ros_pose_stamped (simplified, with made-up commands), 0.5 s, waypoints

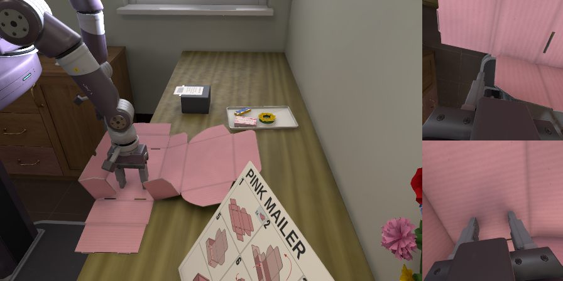R 483 -109 795, 0 0 -100, 100 -1 0, 55. L 339 144 803, 1 0 -100, 3 -100 0, 30. Base. Camera 747 -734 1383, -5 82 -57, 100 6 -1
right_pose: {position: {x: 0.4831, y: -0.1085, z: 0.7948}, orientation: {x: 0.709, y: 0.705, z: 0.001, w: 0.001}}
right_gripper: {position: 0.0551}
left_pose: {position: {x: 0.3390, y: 0.1437, z: 0.8034}, orientation: {x: 1.000, y: 0.016, z: 0.003, w: 0.002}}
left_gripper: {position: 0.0299}
base: {forward: 0.0000, left: 0.0000, turn_left: 0.000}

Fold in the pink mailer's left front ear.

right_pose: {position: {x: 0.4818, y: -0.1087, z: 0.7816}, orientation: {x: 0.709, y: 0.705, z: 0.003, w: 0.005}}
right_gripper: {position: 0.0550}
left_pose: {position: {x: 0.4062, y: 0.1063, z: 0.8497}, orientation: {x: 1.000, y: 0.016, z: 0.003, w: 0.001}}
